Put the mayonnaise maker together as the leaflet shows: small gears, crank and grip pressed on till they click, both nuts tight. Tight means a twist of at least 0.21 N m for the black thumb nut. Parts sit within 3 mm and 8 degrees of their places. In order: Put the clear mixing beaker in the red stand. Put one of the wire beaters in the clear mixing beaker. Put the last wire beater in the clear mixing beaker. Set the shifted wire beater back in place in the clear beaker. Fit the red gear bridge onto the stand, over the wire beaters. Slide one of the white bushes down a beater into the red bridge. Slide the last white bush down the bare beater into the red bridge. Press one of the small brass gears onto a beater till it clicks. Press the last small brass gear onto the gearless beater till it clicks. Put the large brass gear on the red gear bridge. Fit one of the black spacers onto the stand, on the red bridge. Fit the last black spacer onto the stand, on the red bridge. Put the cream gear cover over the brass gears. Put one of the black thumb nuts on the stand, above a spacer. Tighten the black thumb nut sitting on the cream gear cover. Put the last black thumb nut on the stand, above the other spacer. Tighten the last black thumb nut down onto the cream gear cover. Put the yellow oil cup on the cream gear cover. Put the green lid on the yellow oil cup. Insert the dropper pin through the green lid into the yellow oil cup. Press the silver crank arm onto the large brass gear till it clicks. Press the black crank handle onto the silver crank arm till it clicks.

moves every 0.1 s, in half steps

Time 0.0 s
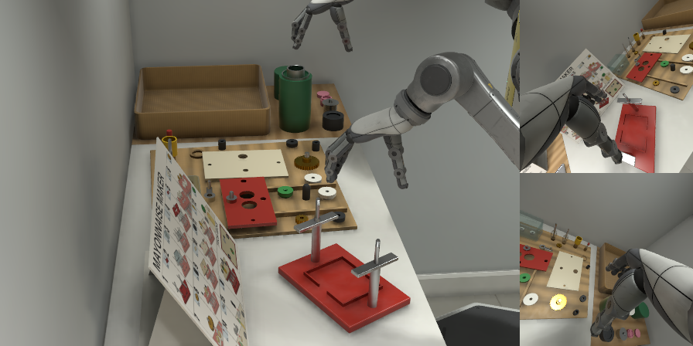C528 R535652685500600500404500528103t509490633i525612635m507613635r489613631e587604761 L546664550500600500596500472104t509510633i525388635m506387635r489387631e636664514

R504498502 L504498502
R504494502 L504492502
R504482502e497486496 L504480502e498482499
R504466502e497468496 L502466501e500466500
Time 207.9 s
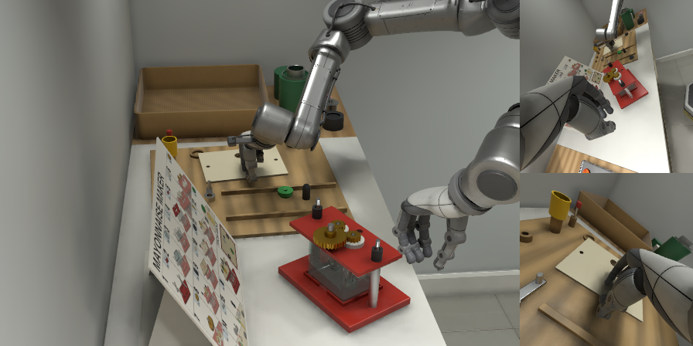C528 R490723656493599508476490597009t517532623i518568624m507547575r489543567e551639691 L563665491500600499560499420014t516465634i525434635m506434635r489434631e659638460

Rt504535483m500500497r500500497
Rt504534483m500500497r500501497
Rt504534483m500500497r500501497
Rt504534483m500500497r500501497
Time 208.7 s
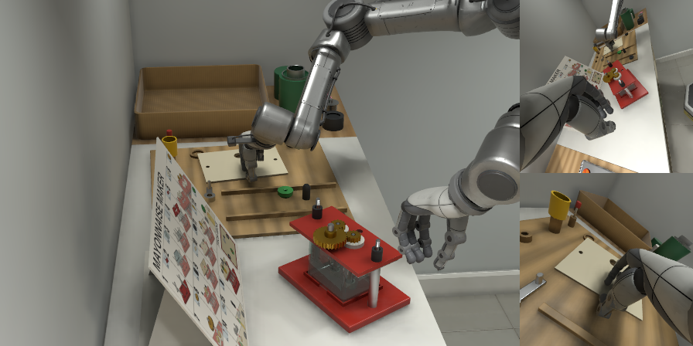C528 R490723656493599508477490597009t517533623i519569625m507548568r489545561e551639691 L563665491500600499560499420014t516465634i525434635m506434635r489434631e659638460

R504474502t504534482
R502458501t504534483
R503452499t504533483i507466476
R503452499500500500500t504533484
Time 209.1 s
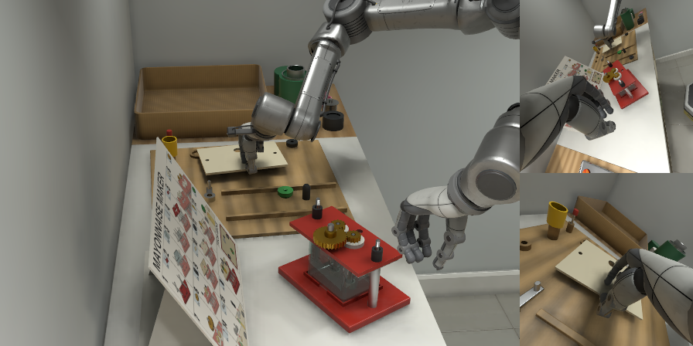C528 R490716656493599508477491597009t517534622i519570625m507549567r489547560e551636693 L563665491500600499560499420014t516465634i525434635m506434635r489434631e659638460

R503458499t504533484
R503470499t504533484
R503484499t504533484
Rt504532484i508465475
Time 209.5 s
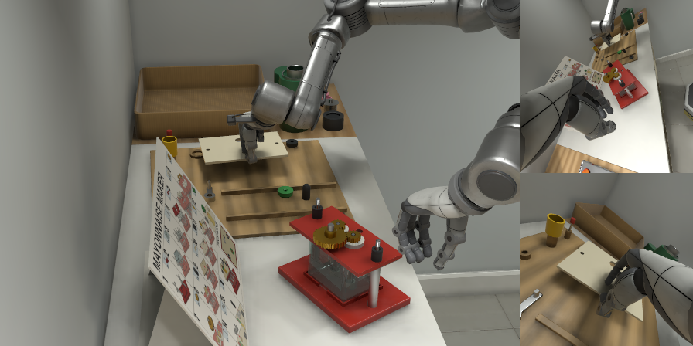C528 R490711656493599507477491597009t517535622i518570625m507549567r489547560e551633694 L563665491500600499560499420014t516465634i525434635m506434635r489434631e659639460

Rt503532485
Rt503531485
R503484499t503531485
R503464499t503531485
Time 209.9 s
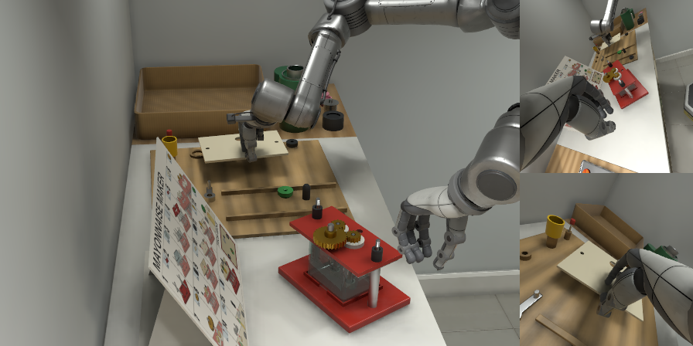C528 R490709656493599507476491597009t517535622i518570625m507549567r489547560e551632694 L563665491500600499560499420014t516465634i525434635m506434635r489434631e659638460

R508438493502496501500t503531485
R514418482500490500500t503531485e498454508
R525416466501480498500t503531485
R535432451501470498500t503531485
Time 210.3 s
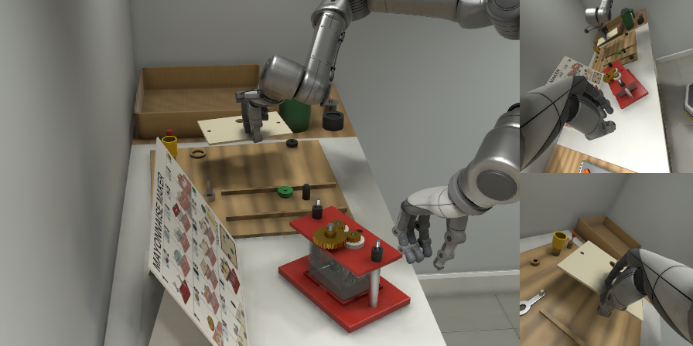C528 R494694651492599507466491594009t517535622i518570625m507549567r489547560e552624696 L563665491500600499560499420014t516465634i525434635m506434635r489434631e659639460

R540452440499464497500t503531485i508464474
R541466435500462496500t503531485
R541476435499462497500t503531485
R541484435499464497500t503531485
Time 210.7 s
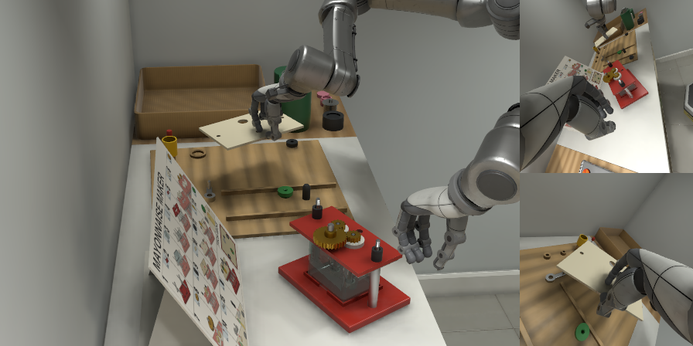C528 R502688638493600504442492581009t517535622i518570625m507549567r489547560e552621697 L563665491500600499560499420014t516465634i525434635m506434635r489434631e659639460

R541486438499464497500t503531485
R542486436499462497500t503531485
R542486436498462499500t503531485e490504484
R542486436498464499500t503531485e488502480
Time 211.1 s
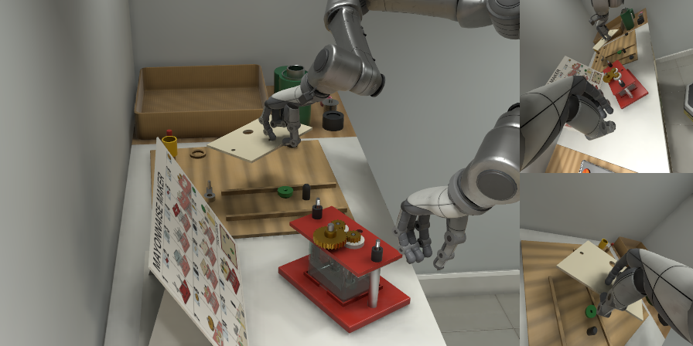C528 R510685624493600502422494562009t517535622i518570625m507549567r489547560e550622694 L563665491500600499560499420014t516465634i525434635m506434635r489434631e659638460

R541486438500464500500t503531485e488506480
R541488438500462500500t503531485e488508480
R542488436497462501500t503531486
R541488438497462501500t503531486
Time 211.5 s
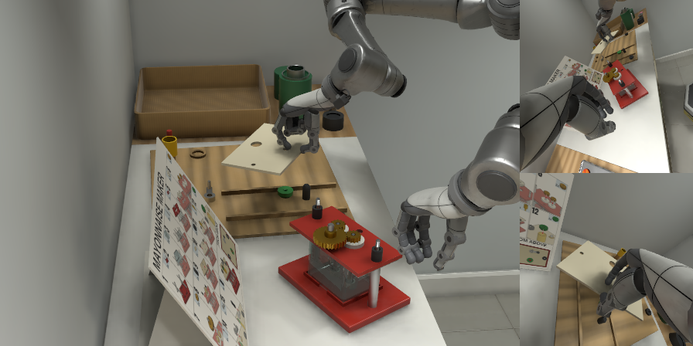C528 R518683611493600499408494539008t517535622i518570625m507549567r489547560e548623690 L563666491500600499560499420014t516465634i525434635m506434635r489434631e659639460

R541486438498464499500t503531486
R541486438500464500500t503531485
R541486438499462502500t503531485
R541488438497462501500t503531485
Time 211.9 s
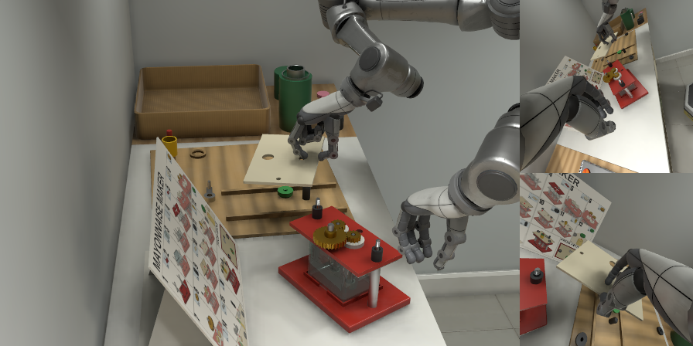C528 R527681597493600497401494512008t517535622i518570625m507549567r489547560e545626685 L563665491500600499560499420014t516465634i525434635m506434635r489434631e659639460

R541488438497464501500t503531485e486504470
R541486438499464502500t503531485
R542486436499462502500t503531485
R541488438496462503500t502531485i508464473
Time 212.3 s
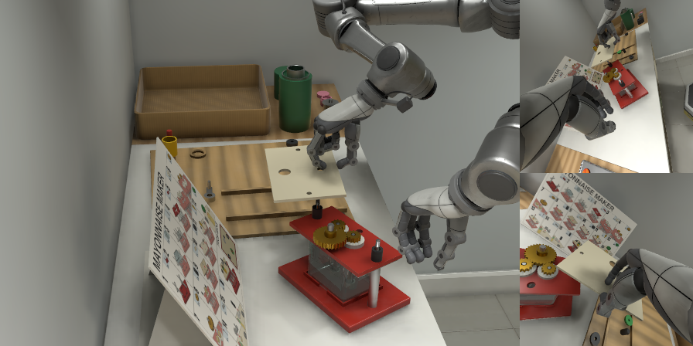C528 R535679584494600495401493485008t517535622i518570625m507549567r489547560e542627678 L563666491500600499560499420014t516465634i525434635m506434635r489434631e659639460

R541488438496462503500t502531485
R540486437498462504500t502531485
R541490438498464504500t502531485e487506464
R541494438496464503500t502531485e490504463
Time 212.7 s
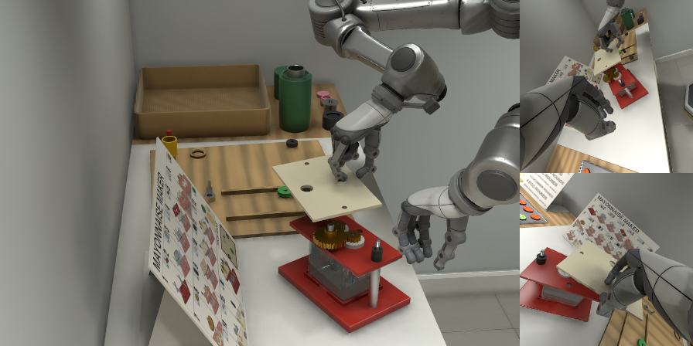C528 R543677570493599492409491459008t517535622i518570625m507549567r489547560e540630670 L563665491500600499560499420014t516465634i525434635m506434635r489434631e659639460

R540498442496464503500t502531485
R535506446498466504500t502531485
R529516458499474502500t502531485
R517524475497486501500t502531485
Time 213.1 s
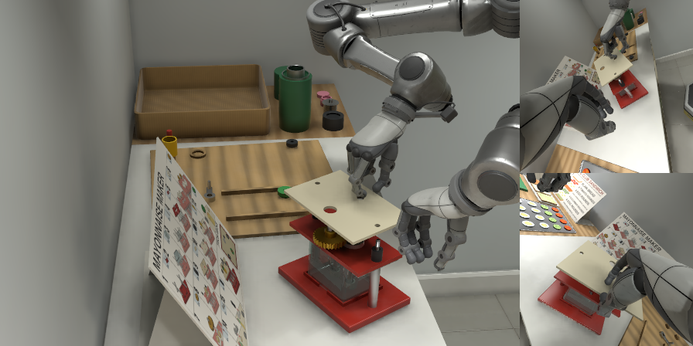C528 R550680560494599490421489440009t517535622i518570625m507549567r489547560e539632663 L563666491500600499560500420014t516465634i525434635m506434635r489434631e659638460

R510520489497494501500t502531485
R505510498t502531486
Rt502531486
Rt502531486
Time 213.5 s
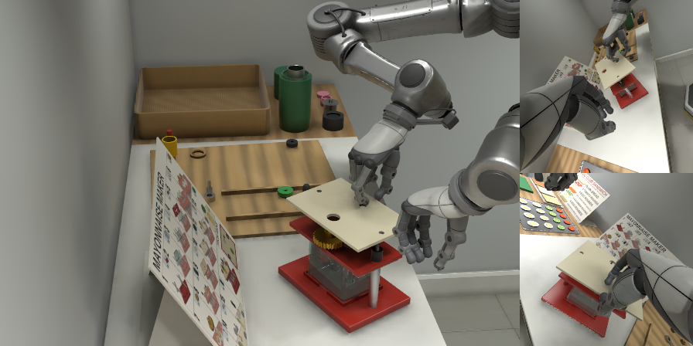C528 R550682559494599490421489439009t517535623i518570625m507549567r489547560e539635662 L563665491500600499560500420014t516465634i525434635m506434635r489434631e659638460

Rt502531485
R499500502497500501500t502531485
R499504502496502498500t502532485
R499506502496504498500t502531485
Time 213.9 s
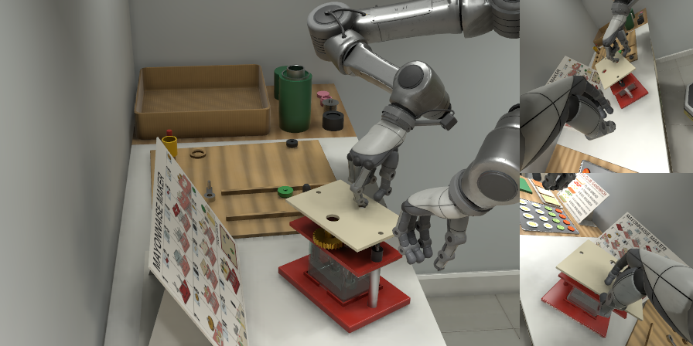C528 R550683559495599488421489440009t517534623i518570625m507549567r489547560e539636663 L563665491500600500560500420014t516465634i525434635m506434635r489434631e659638460

R500506500t502531485
R500506500t502531485
R502506501t502531485
R502508501t502531485
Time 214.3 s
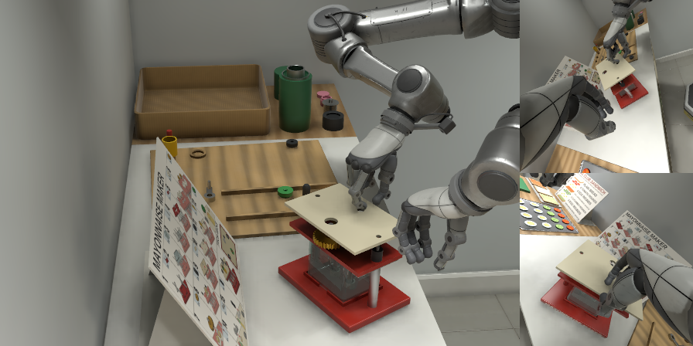C528 R549685559495599488420489441009t517534623i518570625m507549567r489547560e540637663 L563666491500600499560500420014t516465634i525434635m506434635r489434631e659638460

R502508501t502531485
R502508501t502531485
R502506501t502531485
R502506501t502531485
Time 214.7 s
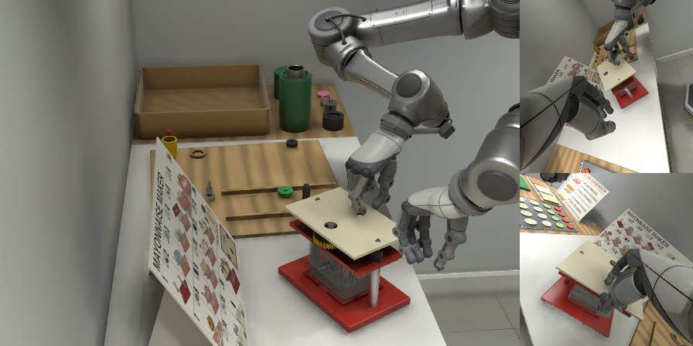C528 R549687559495599488420489441009t517534623i518570625m507549567r489547560e540639664 L563665491500600499560500420014t516465634i525434635m506434635r489434631e659638460

R502506501t502531485e499500497
R502508501t502531485
R502508501t502531485
Rt502531485
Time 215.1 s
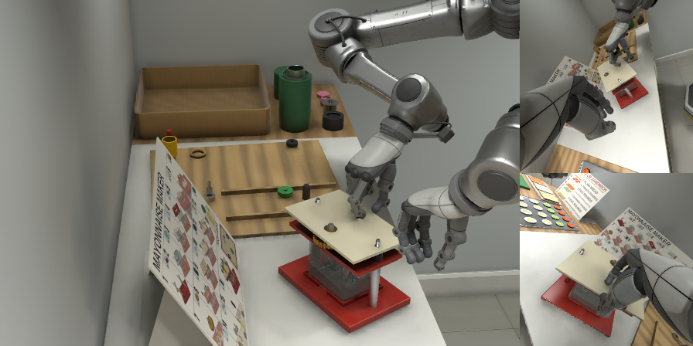C528 R549689559495599488420488441009t517534623i518570625m507549567r489547560e540640664 L563665491500600500560500420014t516465634i525434635m506434635r489434631e659639460

R504502502t502532485
Rt502532485
Rt502532485
Rt502532485
R502496501500500500500t500517494i503480489
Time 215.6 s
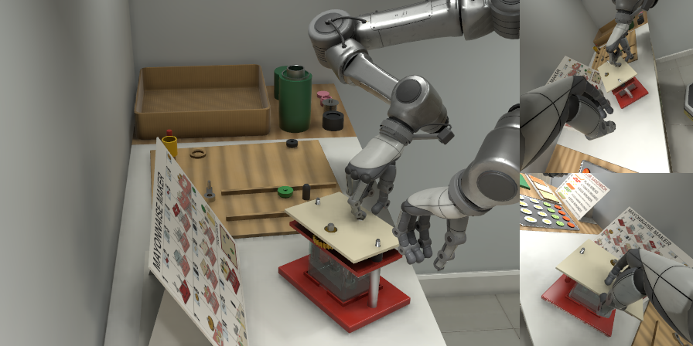C528 R549690559495599488420489441009t517534623i518570625m507549567r489547560e541640664 L563666491500600500560500420014t516465634i525434635m506434635r489434631e659639460

Rt500500499i500499500
R502498501t500500499i500501500
Rt500499500i500502500
Rt500499500
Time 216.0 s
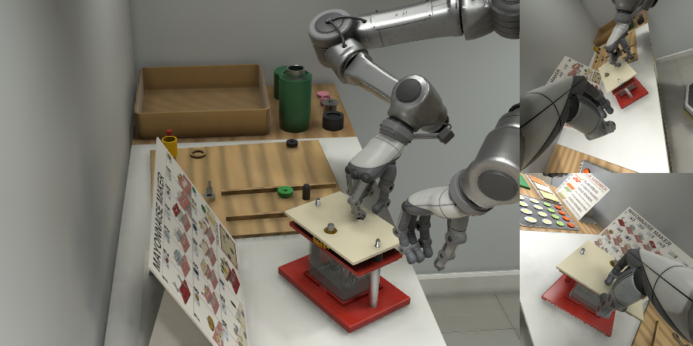C528 R549690559495599488420489441010t517533622i518570625m507549567r489547560e541640663 L563665491500600499560500420014t516465634i525434635m506434635r489434631e659638460

Rt499496500i500503500m500499503r500499502
Rm500498507r500498505
Ri500500499m500498508r500497507
R504486502m500499508r500498507
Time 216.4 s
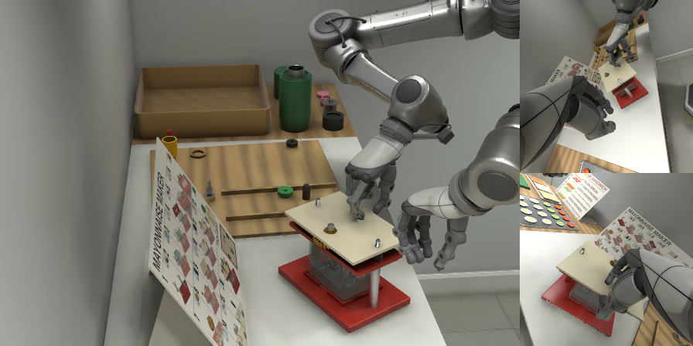C528 R549690559495599488420489441014t516530623i518573624m507547574r489544565e541640663 L563666491500600500560500420014t516465634i525434635m506434635r489434631e659639460

R504464502r500499505
R502450501t500501500i500499500m500501504r500500503
R502452501r500500502
R502466501
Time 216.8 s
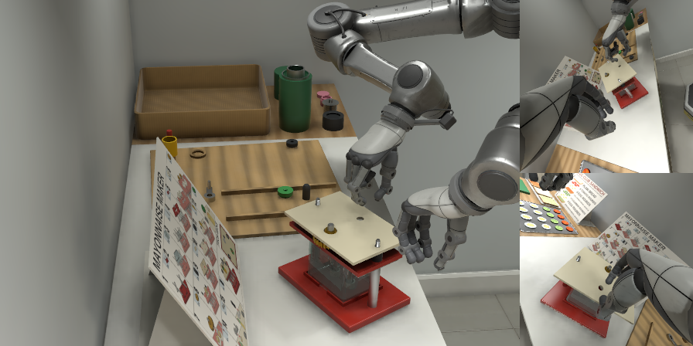C528 R549682559495599488420489441013t516530623i518572624m507547580r489543571e539635663 L563665491500600499560500420014t516465634i525434635m506434635r489434631e659639460

hold
R502494501
hold
hold
L504498500
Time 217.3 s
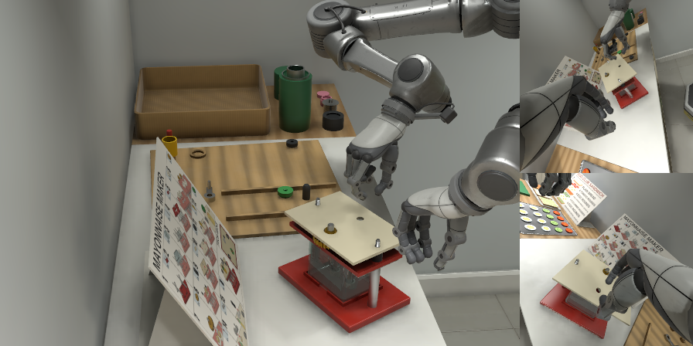C528 R549679559495599488420489441013t516530623i518572624m507547580r489543571e539634663 L563665491500600499560500420014t516465634i525434635m506434635r489434631e659639460

L506498497 B500499499
L508498489 B499497498
L510498485500498500500 B498495496
L514498482 B498493495
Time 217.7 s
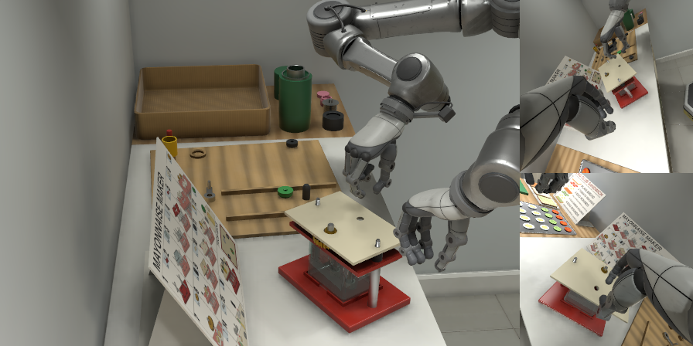C528 R549679561495599488420489441013t516530623i518572624m507547580r489543571e539634665 L563666490500600500560500420014t516465634i525434635m506434635r489434631e660638460

L517498477500498500500 B497492494
L518498469500496500500 B497491493
L522498466 B496489492
L524498463500496500500 B496488491
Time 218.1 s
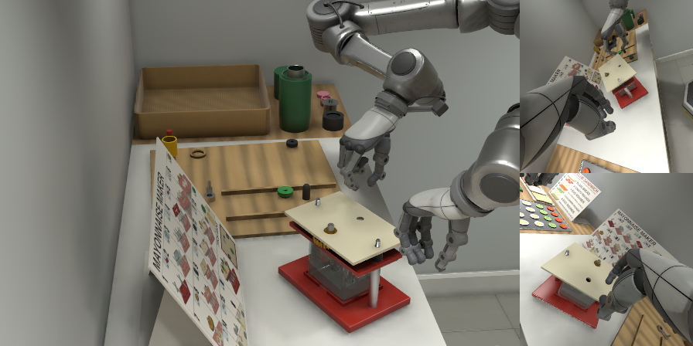C528 R547679568494599488418489443013t516530623i518572624m507547580r489543571e539634672 L564666490500600500560500420014t516465634i525434635m506434635r489434631e660638463

L525498461500496500500 B496487490
L529498458498496499500 B496486489
L529500454498496499500 B495485489
L530498452500496500500 B495485489
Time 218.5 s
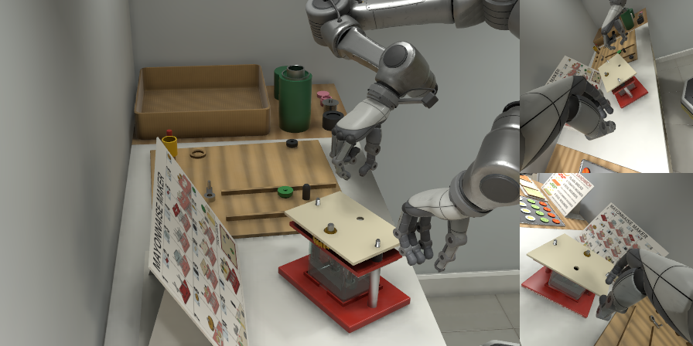C528 R544680579494599488417489446013t516530623i518572624m507547580r489543571e540634682 L563666490500600499560500420014t516465634i525434635m506434635r489434631e660637467

L532496451500494500500 B495484488
L533498450500494500500 B495484488
L530498450500496500500 B494484488
L531498449500496500500 B494484488
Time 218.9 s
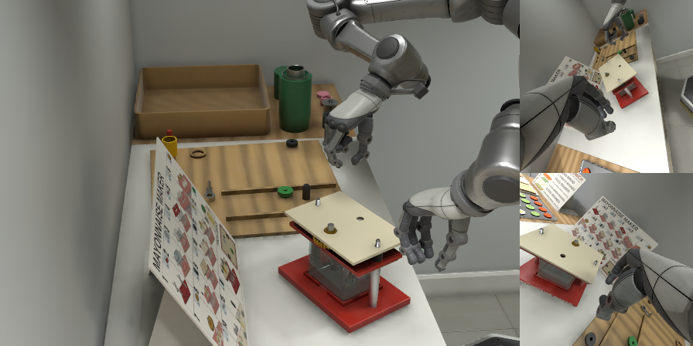C528 R541679590494599488415489449013t516530623i518572624m507547580r489543571e541634694 L564666490500600500560500420014t516465634i525434635m506434635r489434631e661636472

L530500450498496499500 B495484488
L530496452498494499500 B495485489
L528498456 B495486489
L528498456500496500500 B496486489
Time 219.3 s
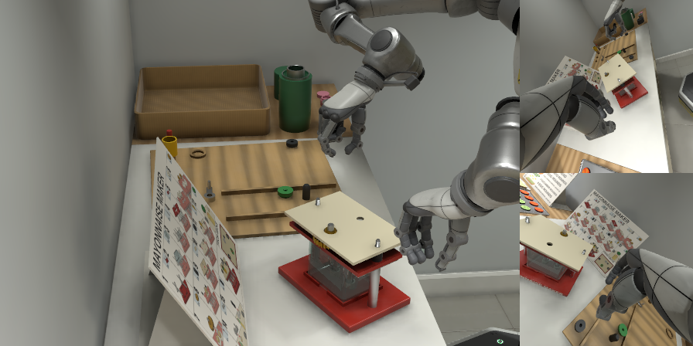C528 R539680600493599489413489451013t516530623i518572624m507547580r489543571e542634705 L564665490500600499561500420014t516465634i525434635m506434635r489434631e661635477

L526498459500496500500 B496487490
L521498464500496500500 B496488491
L521498468 B496490492
L521498473500498500500 B497491493
